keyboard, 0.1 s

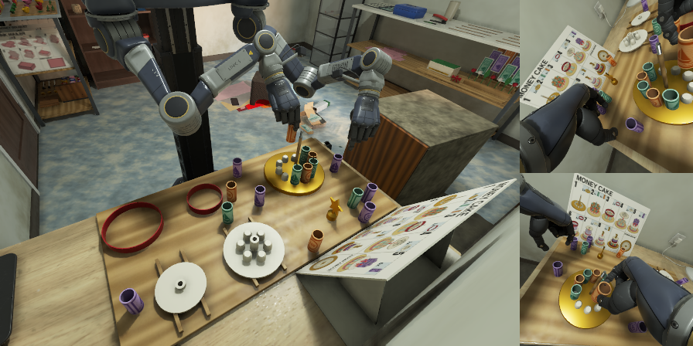R 122 419 666, 25 97 4, 31 -4 -95, 12, tips 15 28 124, 16 65 125, 6 44 63, -10 42 57, -22 41 51. L 308 456 641, -1 100 -4, 23 4 97, 29, tips 15 -16 124, 15 -77 126, 7 -44 74, -10 -40 66, -22 -39 59. Base. Camera 607, 3 69 73, 100 -5 0

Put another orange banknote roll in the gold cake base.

R> d7 f6 w6 x12
